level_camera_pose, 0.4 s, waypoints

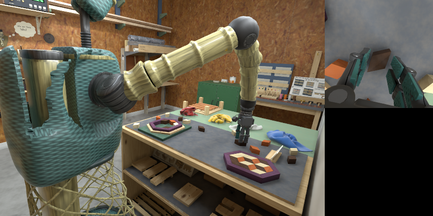R 502 450 1007, -1 100 -1, 4 1 100, 46. Base. Camera 508, 1 27 96, 100 -4 0
R626613502499600499504501600046 B500500500

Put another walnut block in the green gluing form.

R625615501499600500504500600046
